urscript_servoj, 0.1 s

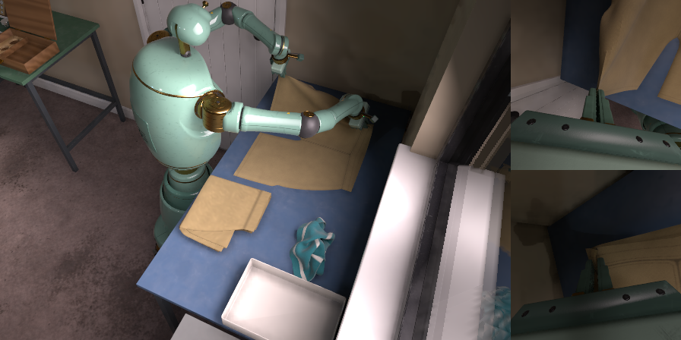R joints 92 40 -101 58 -117 49 -104, 724 -362 98, 58 -2 -82, -72 -49 -50, 8. L joints 111 2 -97 85 122 -116 65, 513 -16 229, 31 21 -93, -77 -52 -37, 3. Torso joints 299. Base. Camera -355 -1197 1338, 33 54 -77, 85 -52 0
servoj([1.6116, 0.6916, -1.7606, 1.0186, -2.0410, 0.8637, -1.8087]) # right
rq_move(236) # right
servoj([1.9418, 0.0304, -1.6898, 1.4888, 2.1306, -2.0266, 1.1397]) # left
rq_move(249) # left
set_torso([0.299])
set_base([0.000, 0.000, 0.0000])

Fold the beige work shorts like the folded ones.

servoj([1.6096, 0.6612, -1.7566, 0.9781, -2.0309, 0.8648, -1.8224]) # right
rq_move(245) # right
servoj([1.9343, 0.0399, -1.6864, 1.4748, 2.1161, -2.0251, 1.1158]) # left
rq_move(243) # left
set_base([-0.007, -0.004, 0.0000])
